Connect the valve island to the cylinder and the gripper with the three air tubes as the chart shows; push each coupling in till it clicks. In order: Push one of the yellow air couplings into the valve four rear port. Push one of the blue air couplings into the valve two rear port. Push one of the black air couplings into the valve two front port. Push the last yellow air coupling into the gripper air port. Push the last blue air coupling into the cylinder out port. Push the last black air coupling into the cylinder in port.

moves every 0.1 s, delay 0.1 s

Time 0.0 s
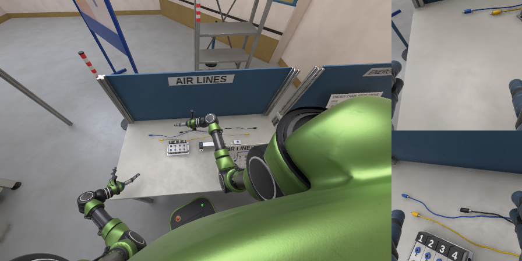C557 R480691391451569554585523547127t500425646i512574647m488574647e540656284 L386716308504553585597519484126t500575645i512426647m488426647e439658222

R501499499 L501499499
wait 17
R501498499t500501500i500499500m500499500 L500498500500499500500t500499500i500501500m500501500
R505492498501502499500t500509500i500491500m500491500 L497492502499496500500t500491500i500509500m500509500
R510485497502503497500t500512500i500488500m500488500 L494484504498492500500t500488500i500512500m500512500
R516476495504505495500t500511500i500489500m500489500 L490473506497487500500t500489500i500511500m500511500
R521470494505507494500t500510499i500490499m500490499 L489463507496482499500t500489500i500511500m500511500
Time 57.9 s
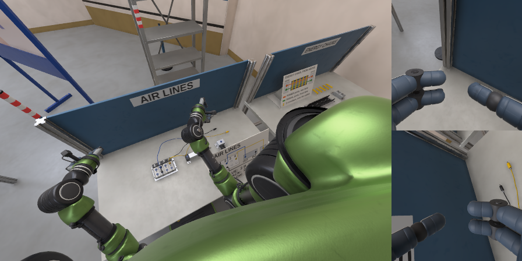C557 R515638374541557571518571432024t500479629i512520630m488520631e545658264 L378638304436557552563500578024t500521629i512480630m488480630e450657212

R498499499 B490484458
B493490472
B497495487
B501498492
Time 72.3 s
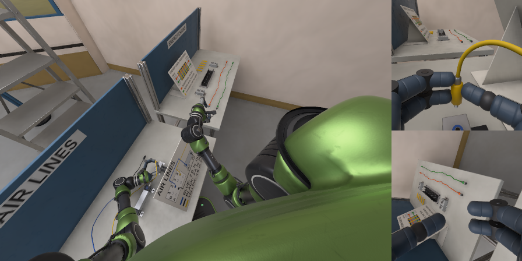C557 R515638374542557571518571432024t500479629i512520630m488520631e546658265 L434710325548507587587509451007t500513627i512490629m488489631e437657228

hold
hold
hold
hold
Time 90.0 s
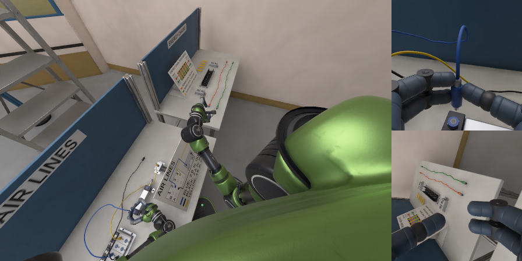C557 R515638375542557571518571432024t500479629i512520630m488520631e545658265 L409712255400505507507507600007t500513627i512490629m488489631e414649194

hold
hold
hold
hold
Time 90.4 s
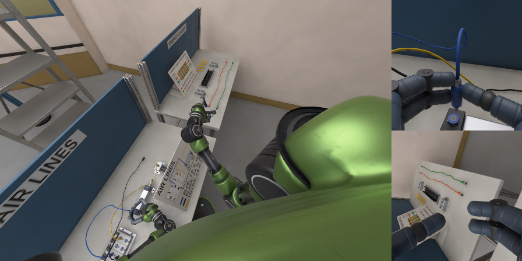C557 R515638375542557571518571432024t500479629i512520630m488520631e545658265 L409713255400506506507507600007t500513627i512490629m488489631e415650194

hold
hold
hold
hold
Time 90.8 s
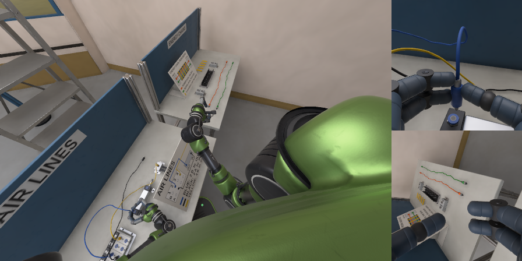C557 R515638375542557571518571432024t500479629i512520630m488520631e545658265 L409713255400506506507507600007t500513627i512490629m488489631e415650194

hold
hold
hold
hold
hold
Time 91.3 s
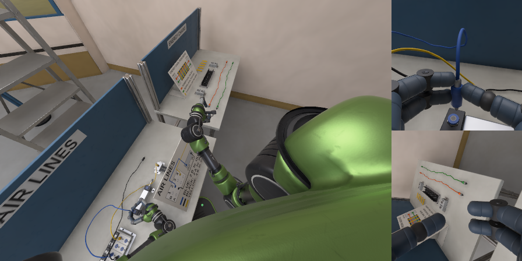C557 R515638375542557571518571432024t500479629i512520630m488520631e545658265 L409713255400506506507507600007t500513627i512490629m488489631e415650194

hold
hold
hold
hold
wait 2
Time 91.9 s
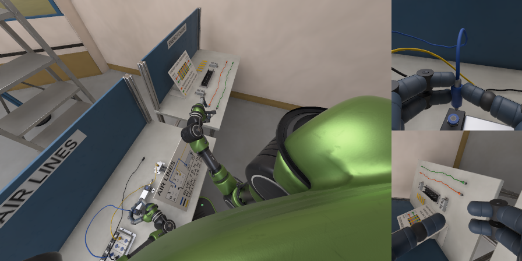C557 R515638375542557571518571432024t500479629i512520630m488520631e545658265 L409713255400506506507507600007t500513627i512490629m488489631e415650194

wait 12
L499504498501500500500
L498507497
L498510497502500500500
L499509497
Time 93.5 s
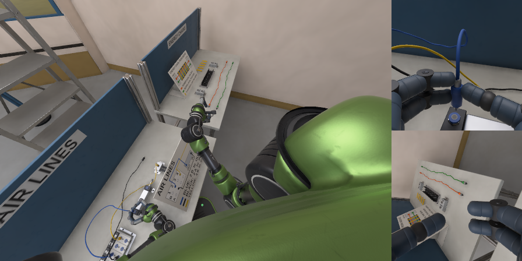C557 R515638375542557571518571432024t500479629i512520630m488520631e545658265 L408714255400506506507506600007t500513627i512490629m488489631e415650194

L500506498
hold
hold
hold
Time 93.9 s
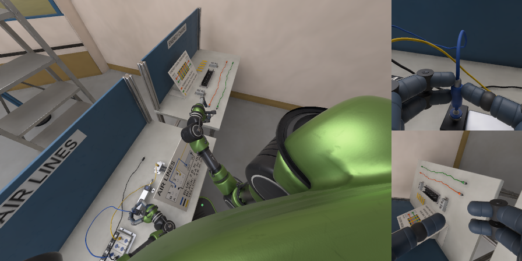C557 R515638375542557571518571432024t500479629i512520630m488520631e545658265 L408716254400506506507505600007t500513627i512490629m488489631e416650196

hold
hold
hold
hold
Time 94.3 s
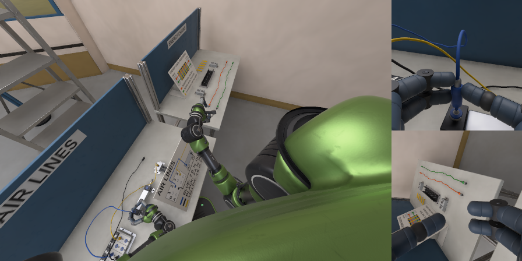C557 R515638375542557571518571432024t500479629i512520630m488520631e545658265 L408717254400506506507505600007t500513627i512490629m488489631e416650196

hold
L501501500t500493496i500506497m500508495
L501502500t500488493i500510495m500512493
L501503500
L501504499t500488493i500510495
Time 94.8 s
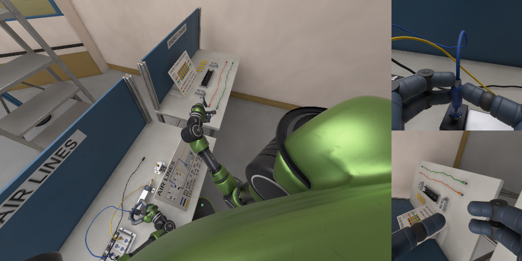C557 R515638375542557571518571432024t500479629i512520630m488520631e545658265 L408717255400506506507505600006t500512626i512490629m488489630e416651196

L502505499m500512493
L502506499
L502507499t500488493
L501508500
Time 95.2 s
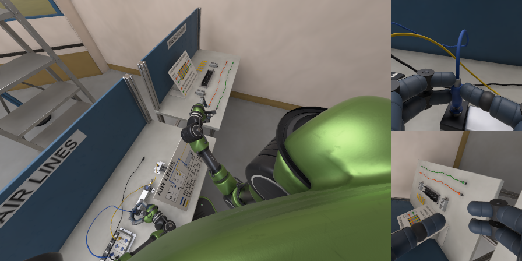C557 R515638375542557571518571432024t500479629i512520630m488520631e545658265 L408719254400505506507505600005t500512626i512490629m488489631e417651197

L501509500
L500509499
L499508499
hold
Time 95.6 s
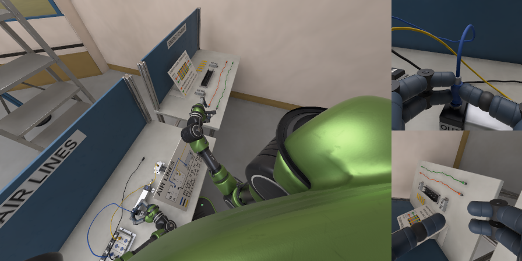C557 R515638375542557571518571432024t500479629i512520630m488520631e545658265 L408721255400506507507504600004t500511626i512490630m488489630e418652198

hold
hold
hold
hold
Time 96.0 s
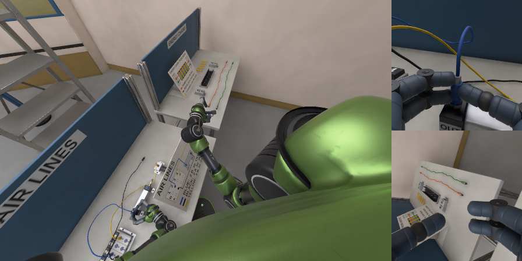C557 R515638375542557571518571432024t500479629i512520630m488520631e545658265 L408721255400506506507504600004t500511626i512490630m488489630e418652198

hold
L499501499
L499499499
L499498499
hold
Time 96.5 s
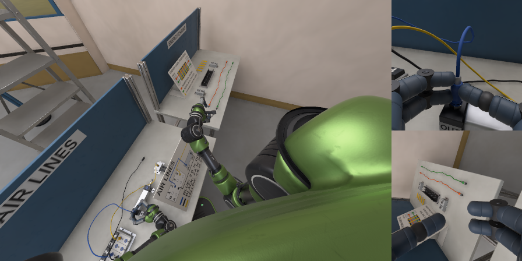C557 R515638375542557571518571432024t500479629i512520630m488520631e545658265 L408720255400506506507505600004t500511626i512490630m488489630e418652198

L499501499
L499503499
L500503499t500491495m500511494
Lt500493497i500508496m500509496
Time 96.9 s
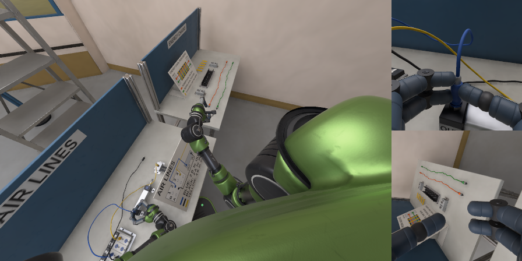C557 R515638375542557571518571432024t500479629i512520630m488520631e545658265 L408720255400506506507505600004t500510626i512490630m488489630e418652198

Lt500496499i500506497m500507497
Lt500498500i500504498m500505497
Lt500500501i500502499m500503498
hold
